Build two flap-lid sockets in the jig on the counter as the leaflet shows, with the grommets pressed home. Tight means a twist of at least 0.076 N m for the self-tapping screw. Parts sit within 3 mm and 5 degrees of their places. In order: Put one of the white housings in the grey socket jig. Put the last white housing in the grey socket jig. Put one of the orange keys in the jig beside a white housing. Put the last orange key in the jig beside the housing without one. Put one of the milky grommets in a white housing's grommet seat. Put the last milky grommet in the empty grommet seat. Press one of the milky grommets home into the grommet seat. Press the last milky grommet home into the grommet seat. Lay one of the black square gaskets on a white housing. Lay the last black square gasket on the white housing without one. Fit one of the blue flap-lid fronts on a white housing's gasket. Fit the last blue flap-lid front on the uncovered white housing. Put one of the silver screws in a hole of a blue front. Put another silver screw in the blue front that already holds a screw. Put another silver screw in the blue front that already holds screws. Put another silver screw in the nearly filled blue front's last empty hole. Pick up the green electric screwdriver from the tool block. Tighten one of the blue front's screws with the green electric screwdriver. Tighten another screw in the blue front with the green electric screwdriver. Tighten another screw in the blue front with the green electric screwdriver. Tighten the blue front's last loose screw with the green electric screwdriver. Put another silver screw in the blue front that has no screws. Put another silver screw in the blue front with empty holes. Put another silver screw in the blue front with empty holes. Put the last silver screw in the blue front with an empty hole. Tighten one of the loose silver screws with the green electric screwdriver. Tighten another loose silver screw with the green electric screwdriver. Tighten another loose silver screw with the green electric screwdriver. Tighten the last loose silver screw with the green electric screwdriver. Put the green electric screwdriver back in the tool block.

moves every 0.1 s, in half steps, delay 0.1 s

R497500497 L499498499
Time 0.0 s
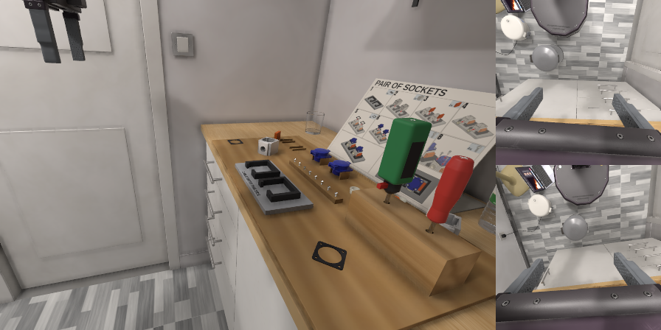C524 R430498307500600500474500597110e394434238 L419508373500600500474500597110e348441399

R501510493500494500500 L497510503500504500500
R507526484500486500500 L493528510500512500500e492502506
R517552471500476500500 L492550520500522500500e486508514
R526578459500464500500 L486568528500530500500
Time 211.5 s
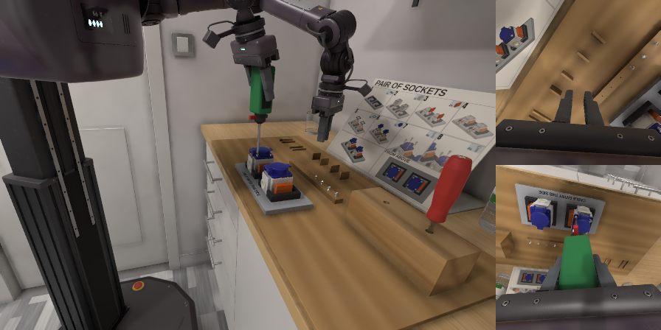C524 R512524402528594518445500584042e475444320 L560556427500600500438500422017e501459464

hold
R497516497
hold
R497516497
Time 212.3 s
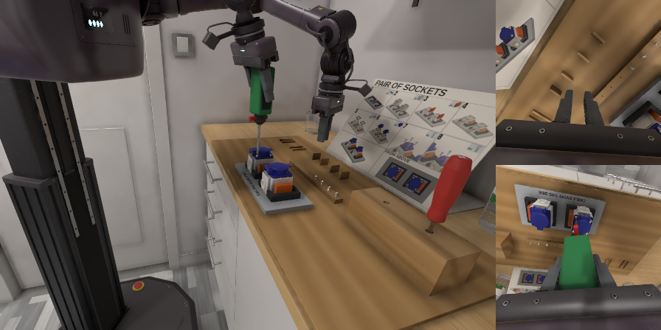C524 R512525402529594518446500584042e475444319 L560556427500600500438500422017e501459464

hold
hold
hold
hold
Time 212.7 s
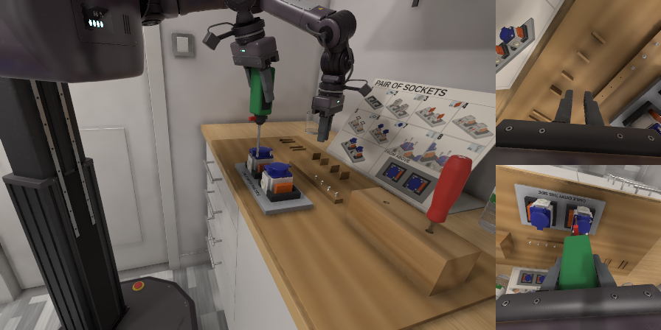C524 R512525402528594519444500583042e475444319 L560556427500600500438500422017e501459464

hold
R497508497
R496502499501502501500
R497502500501490501500
R496502499501478501500
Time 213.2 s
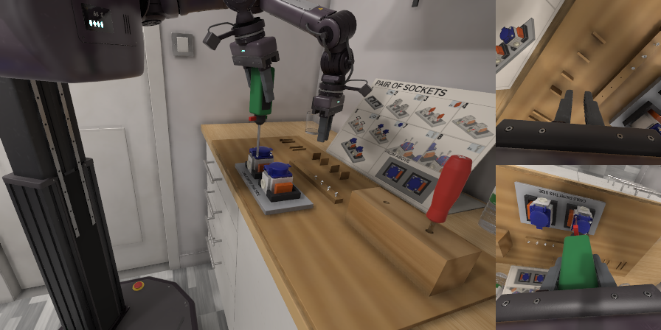C524 R512525402528594519442500581042e475444319 L560557427500600500438500422017e501459465

R494502500501470501500e497500489
R494500500500468500500
R494496500500476500500
R496490499501488501500
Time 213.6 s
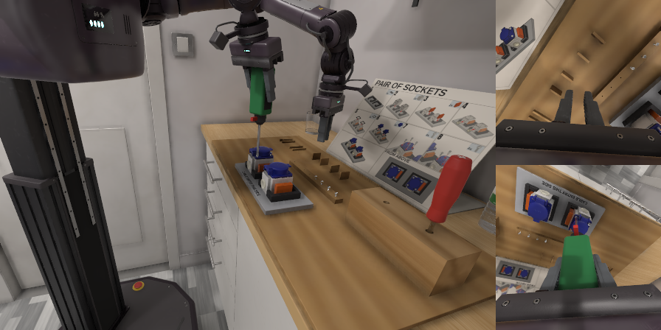C524 R512525403523594525425500566042e474444316 L560556427500600500438500422017e501459465

R497484497501494501500
R497482497
R496486499
R496492499
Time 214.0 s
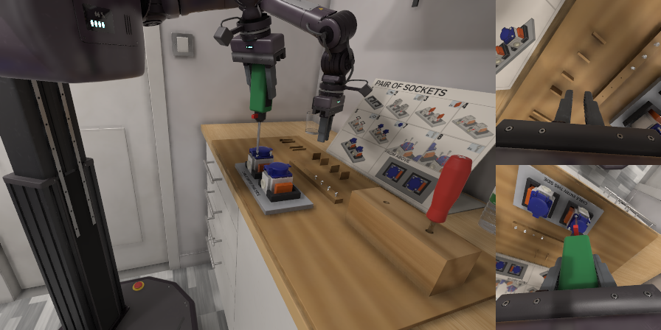C524 R512523403520594527421499561042e473443315 L560557427500600500438500422017e501459465

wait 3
R497498497
hold
hold
R499496499
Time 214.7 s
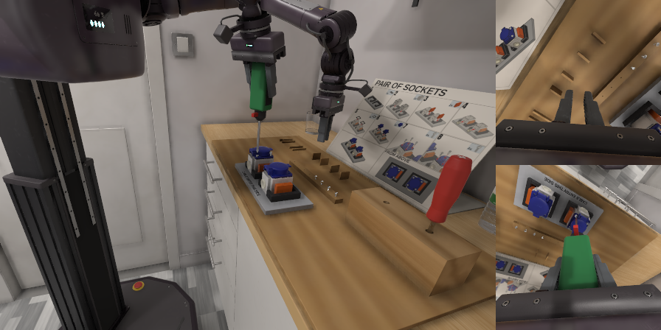C524 R511522403520594527421500562042e473443315 L560557427500600500438500422017e501459465

hold
hold
R496488499500502500500
R499480501500504500500
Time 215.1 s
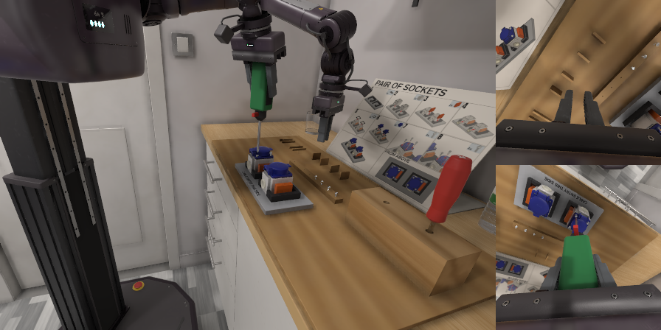C524 R512522403520594527421500562042e473443315 L560557427500600500438500422017e501459465

R506482514500514500500
R513490527500524500500
R516496535499530499500
R518498537500532497500
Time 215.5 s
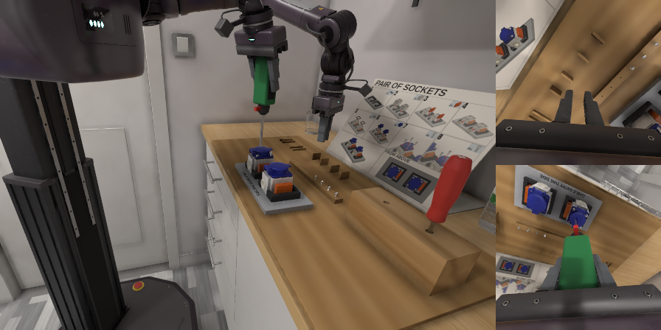C524 R514519407524594523430500572042e474442320 L560556427500600500438500422017e501459465

R515498531501530499500
R512500522501524499500
R506504511501514499500
R500508503
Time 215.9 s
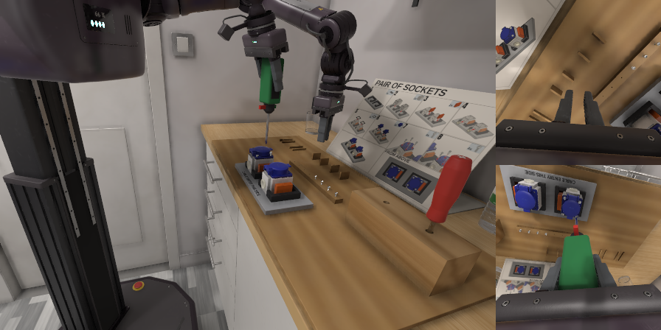C524 R518520414529594518446500584042e476443331 L560557427500600500438500422017e501459465

R497506497
hold
R496500499e499496504
R496504499
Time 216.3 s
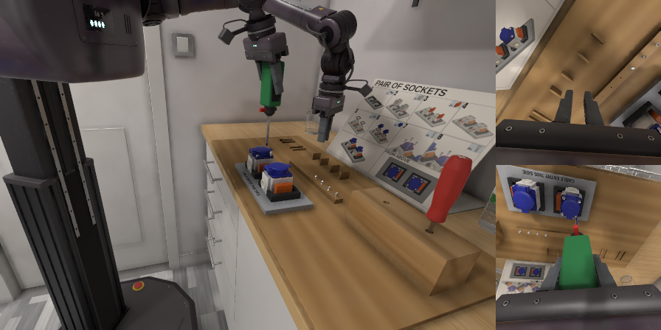C524 R519522414529594518447500585042e476444332 L560557426500600500438500422017e501459465

R496508499
R497508497
R497510497
R497514497
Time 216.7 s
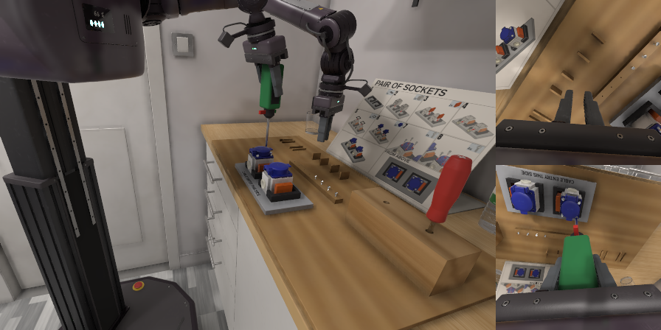C524 R518523414529594518447500585042e476444332 L560556427500600500438500422017e501459465

hold
R499516499
hold
hold
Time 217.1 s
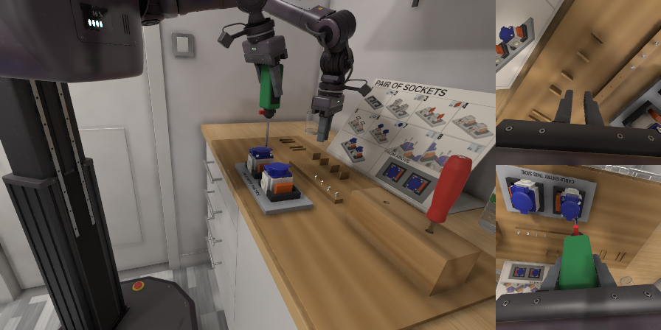C524 R518523414529594518447500585042e477444332 L559556427500600500438500422017e501459464

hold
hold
R497516497
hold
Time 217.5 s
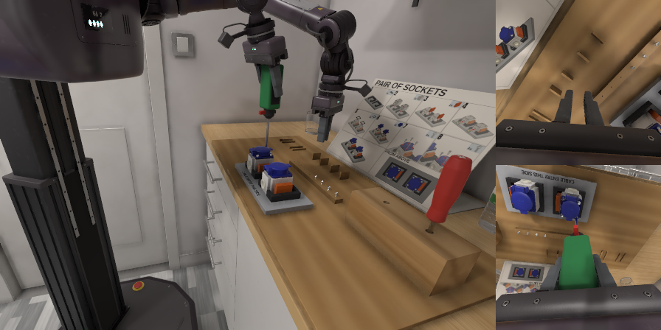C524 R518523414529594518446500584042e477444332 L560557427500600500438500422017e501459464

R497516497
R499516499
hold
hold
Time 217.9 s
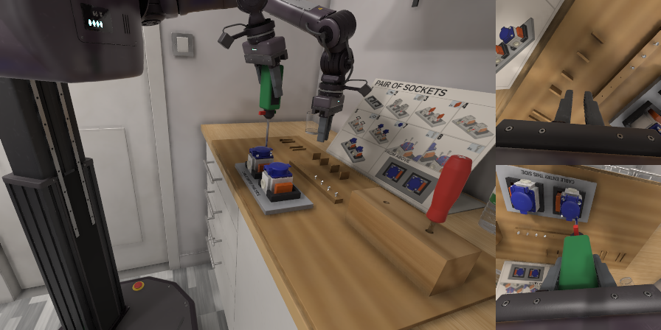C524 R518524414529594518446500584042e477444332 L560556427500600500438500422017e501459464

R497516497
hold
hold
R499516499
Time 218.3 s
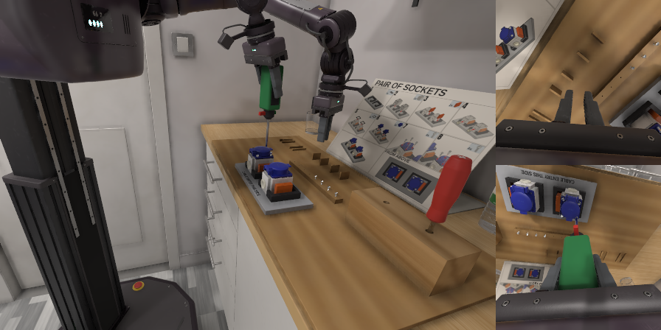C524 R518524414529594518446500584042e477444332 L560556427500600500438500422017e501459464

hold
R497516497
hold
hold
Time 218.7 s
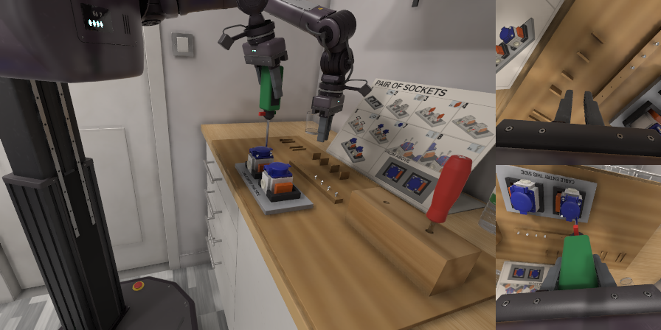C524 R518524414529594518446500584042e477444332 L560556427500600500438500422017e501459464

hold
R499516499
hold
hold
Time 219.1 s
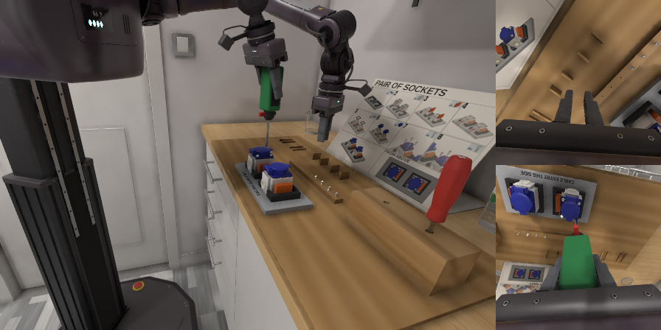C524 R518524414529594518447500585042e477445332 L560556427500600500438500422017e501459464

hold
hold
hold
hold
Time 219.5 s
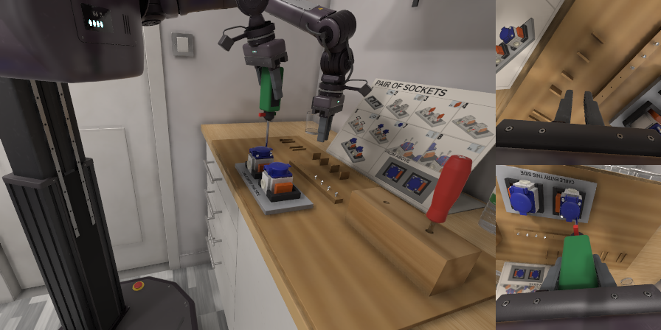C524 R518525414529594518447500585042e477445332 L560556427500600500438500422017e501459464

hold
hold
hold
R497506497
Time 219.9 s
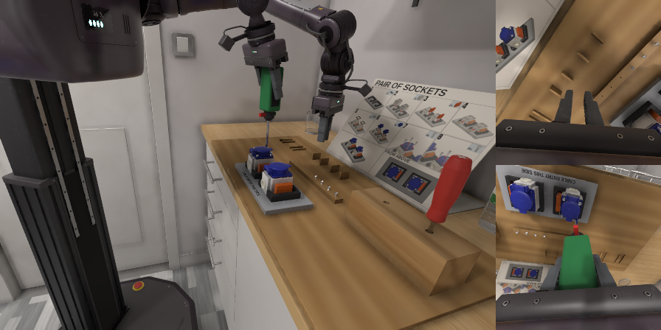C524 R518525414529594519444501583042e477445332 L560556427500600500438500422017e501459464

R497502497501504501500
R497500497501490501500
R496500499500478500500
R494500500500470500500
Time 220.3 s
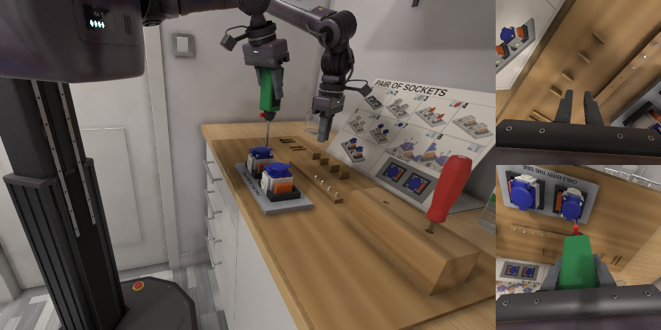C524 R518525414527594521438500578042e477445331 L560557427500600500438500422017e501459465

R494500500500468500500
R496496499500478500500
R496490499500488500500
R496484499500494500500e497492500
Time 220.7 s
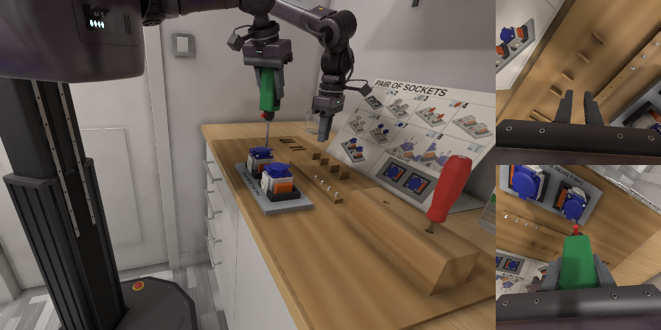C524 R518525414522594526424500565042e477445328 L560557427500600500438500422017e501459465

R496480499e496488501
R496486499e499494501
hold
hold
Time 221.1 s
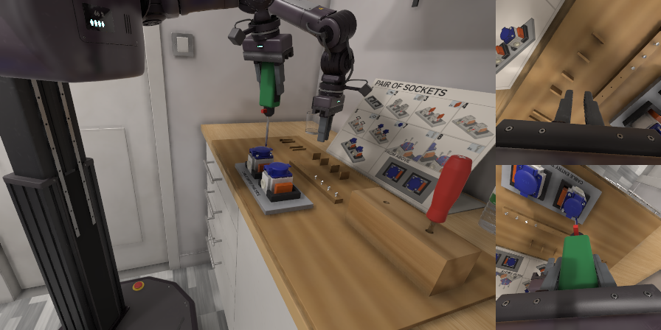C524 R518522415522594526423500563042e476443328 L560556427500600500438500422017e501458465

hold
R498488493500502500500
R500478489500508500500
R504482476500522500500
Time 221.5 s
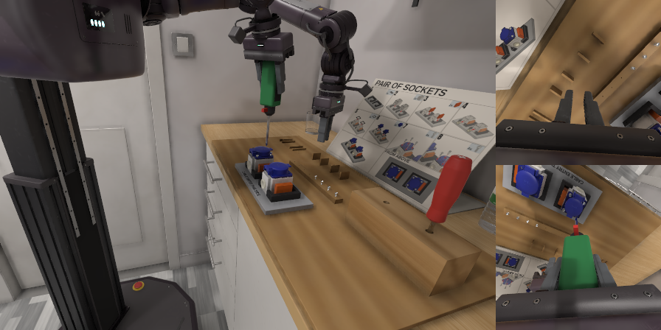C524 R518521414522594526424500565042e476442328 L560557427500600500438500422017e501458465

R508492466500532500500
R511496460501536499500
R509500465501534499500
R504506476500522500500e500502497
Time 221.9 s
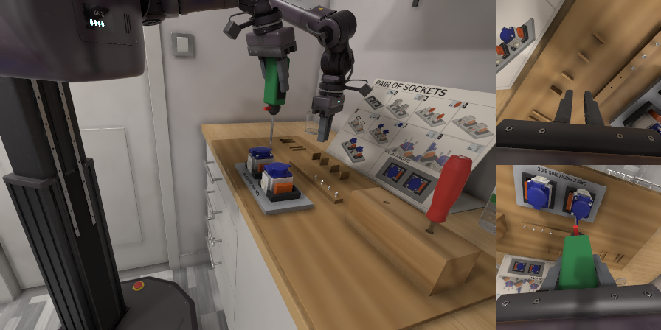C524 R521519407528594520441500581042e475442325 L560556427500600500438500422017e501458465

R500510489500508500500e500502503
R497506497
hold
R496502499
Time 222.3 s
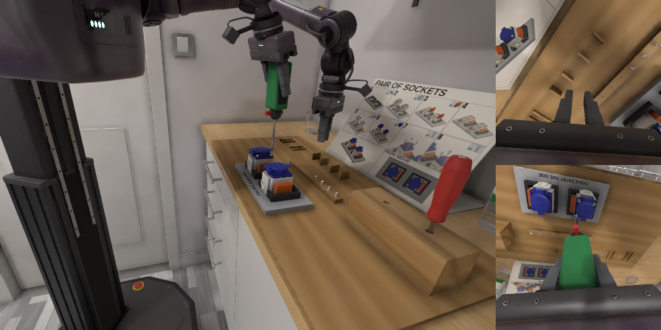C524 R522521405529594518447500585042e475443324 L560557427500600500438500422017e501459465

R497504497
R497508497
R496510499500502500500
R496512499
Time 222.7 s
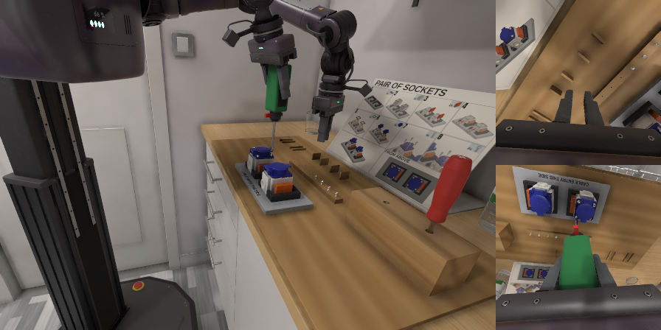C524 R521523405529594518447500585042e475443324 L560556427500600500438500422017e501459465

R497516497
R499516499
hold
R499516499
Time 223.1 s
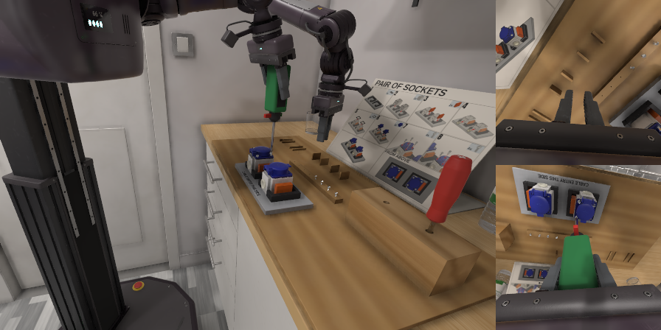C524 R521523405529594518447500585042e476444324 L559556427500600500438500422017e501459464

hold
hold
hold
R499516499
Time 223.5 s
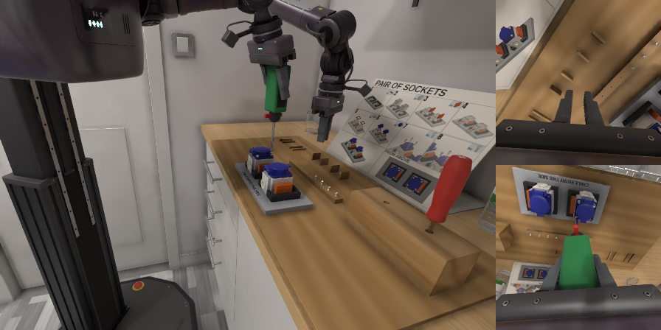C524 R521523405529594518447500585042e476444325 L560557427500600500438500422017e501459464

hold
R499516499
R497516497
hold
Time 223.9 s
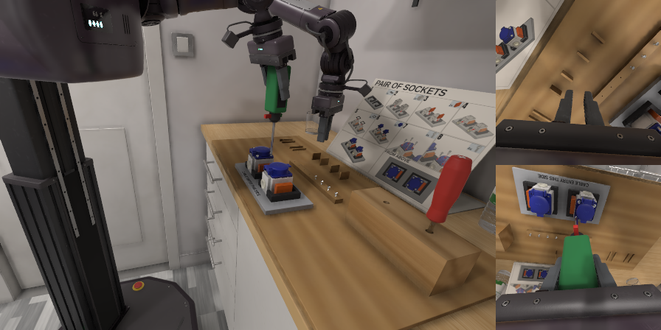C524 R521523405529594518447500585042e476444325 L560556427500600500438500422017e501459464

R499516499
R499518499
hold
hold
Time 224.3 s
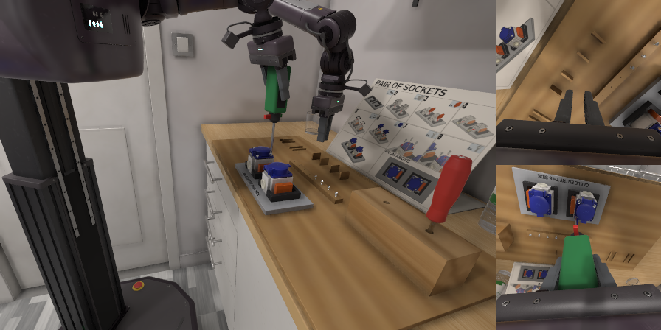C524 R521524405529594518447500585042e476444325 L560556427500600500438500422017e501459464

hold
hold
hold
R499518499
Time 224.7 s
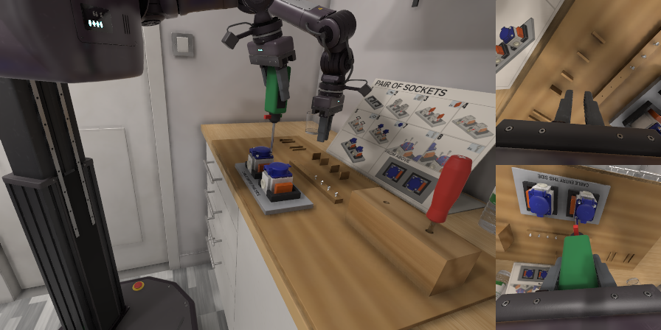C524 R521524405529594518447500585042e476444325 L560556427500600500438500422017e501459464

hold
hold
hold
hold
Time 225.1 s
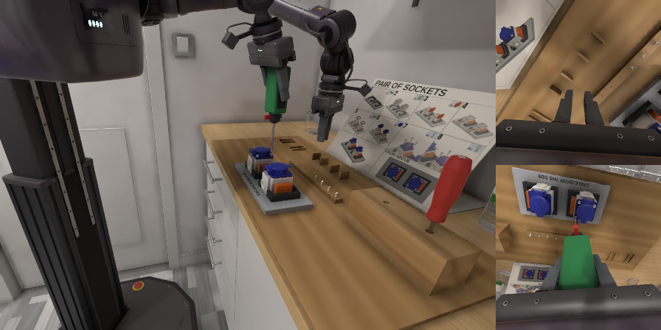C524 R521524405529594518447500585042e476444325 L560556427500600500438500422017e501459464

R499518499
hold
hold
R497516497501500499500
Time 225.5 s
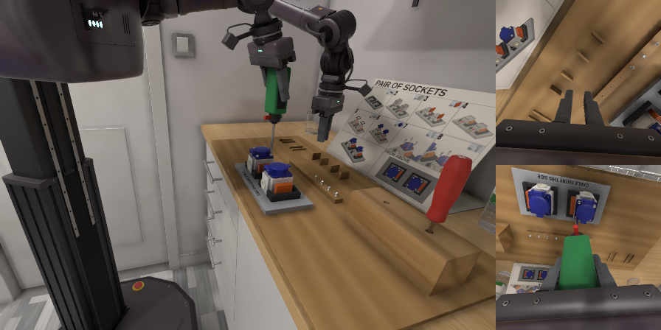C524 R521524405529594518448500585042e476444325 L560556427500600500438500422017e501459464

hold
hold
hold
R499514499
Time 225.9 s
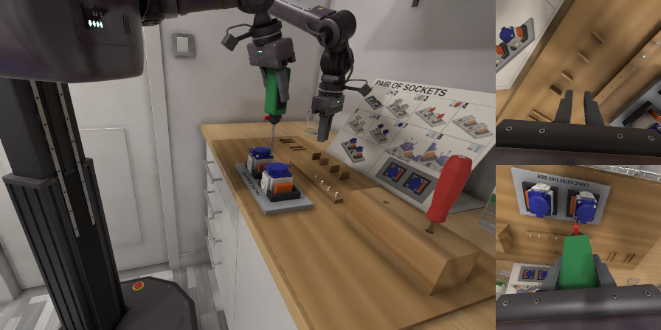C524 R521525405529594518447500585042e476444324 L560556427500600500438500422017e501459464

hold
hold
hold
hold
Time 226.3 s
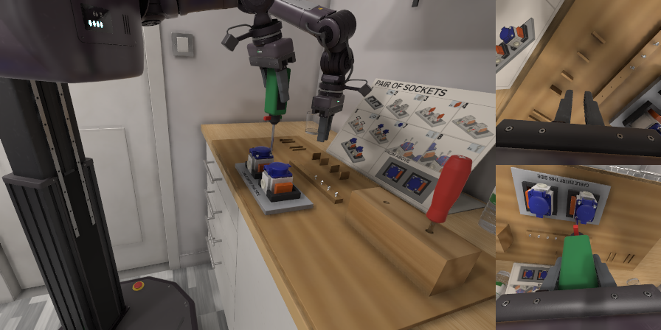C524 R521525405529594518447500585042e476445324 L560556427500600500438500422017e501459464

hold
R499508499
R499502499500502500500
R499502499500490500500
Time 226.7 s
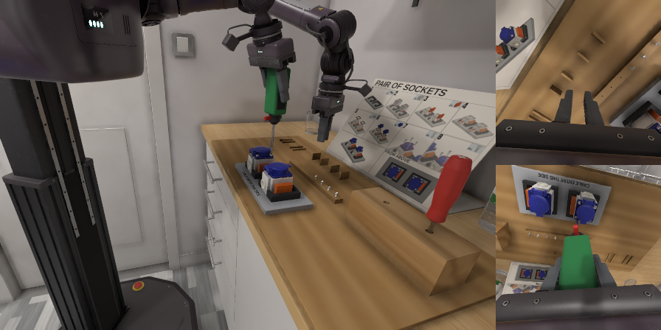C524 R521525405528594519444500583042e476444324 L560557427500600500438500422017e501459464

R499500499500478500500
R496500499501470499500
R496500499501468499500e498500487
R496496499501476499500
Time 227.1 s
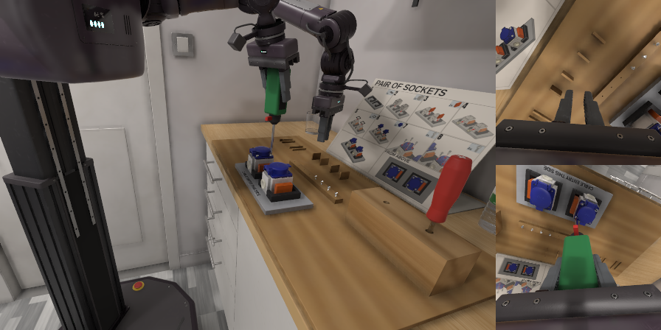C524 R521525405524594524429500570042e476445322 L560556427500600500438500422017e501459465

R497490500500486497500
R497484500
R497480497
R494486497
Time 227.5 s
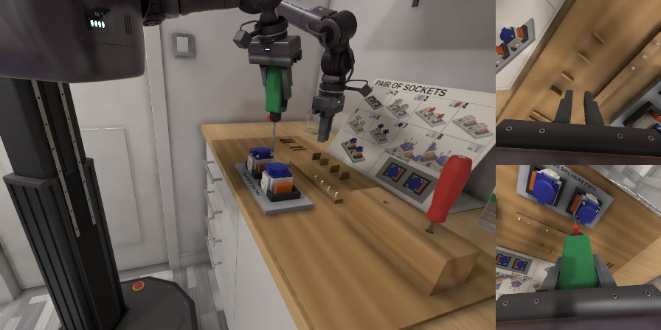C524 R521523405522594526423501563042e475443320 L560557427500600500438500422017e501459465

hold
hold
hold
R494488500500502500500
R487478502501506501500
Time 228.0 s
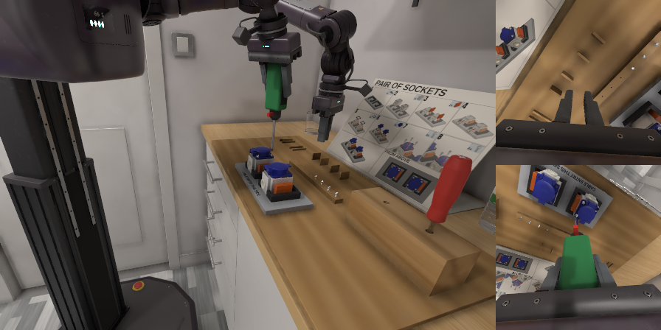C524 R521522405522594526423501563042e475443320 L560556427500600500438500422017e501458465

R470482510500520500500
R455492518500532500500
R449498521500534500500e502494530
R454500519501532501500e502494530
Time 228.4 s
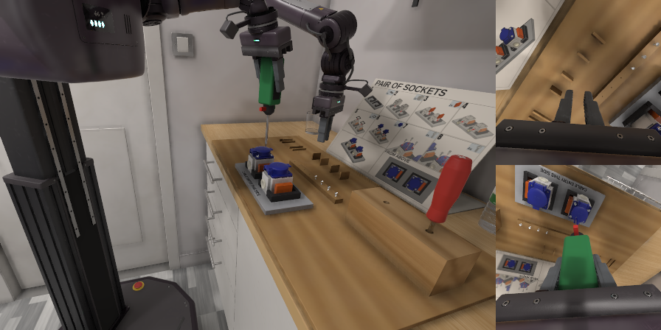C524 R517519407525594524430500572042e475442322 L560557427500600500438500422017e501458465

R472506512501522501500
R487512502
hold
R497500497500500500500
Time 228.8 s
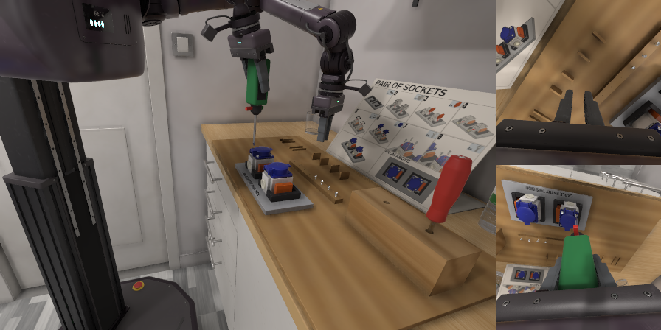C524 R509521411528594519446500584042e475441327 L560556427500600500438500422017e501459465

R496500499
R496504499
R496508499
R497510497
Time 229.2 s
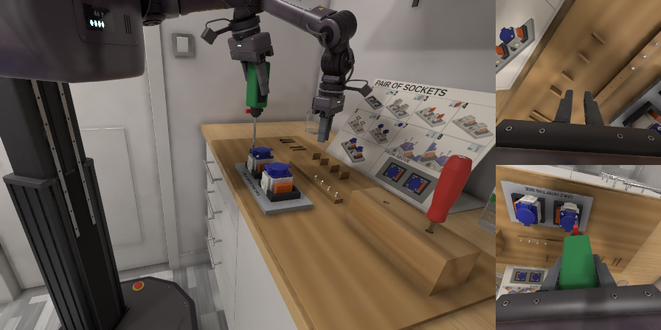C524 R510522411528594519446500584042e475442327 L560557427500600500438500422017e501459465

R497510497
R497514497
R497516497
hold
